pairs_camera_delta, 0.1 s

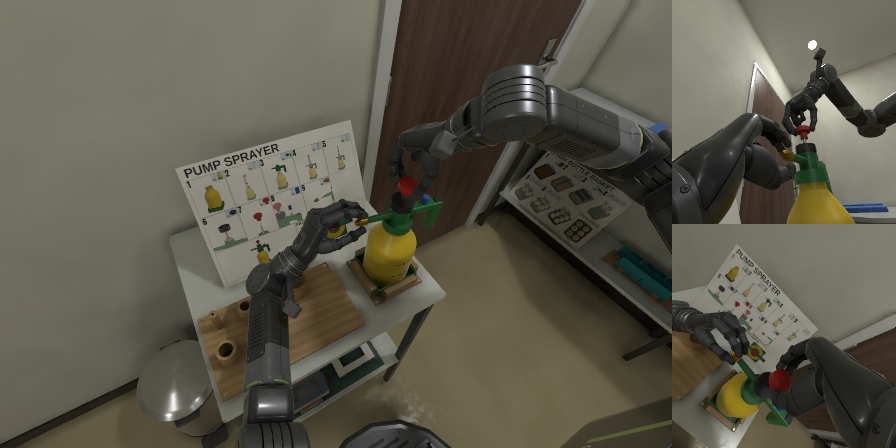R 134 -77 592, -3 64 76, -64 -60 48, 29, tips 16 24 124, 24 68 125, 6 68 125, -10 43 56, -22 42 51. L 47 -2 635, 94 -24 26, 6 83 56, 24, tips 15 -28 124, 24 -67 125, 7 -66 126, -10 -41 59, -22 -40 54. Base. Camera 703, 3 -64 -76

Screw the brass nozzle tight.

R: position x=+0 y=+0 z=+0 rotation rx=+0.0 ry=+0.1 rz=+0.0 grip=-15 thumb thumb_x=+1 thumb_y=+13 thumb_z=-3 index index_x=-1 index_y=-7 index_z=-2 middle middle_x=+1 middle_y=-6 middle_z=-2 ring ring_x=+0 ring_y=+0 ring_z=+0 little little_x=+0 little_y=+0 little_z=+0 | L: position x=-1 y=+0 z=-1 rotation rx=-24.4 ry=+4.4 rz=-8.1 grip=+1 thumb thumb_x=+0 thumb_y=+1 thumb_z=+0 index index_x=+0 index_y=+1 index_z=+1 middle middle_x=+0 middle_y=+0 middle_z=-1 ring ring_x=+0 ring_y=+1 ring_z=+5 little little_x=+0 little_y=+0 little_z=+3 | base forward=+0 left=+0 turn_left=+0.0
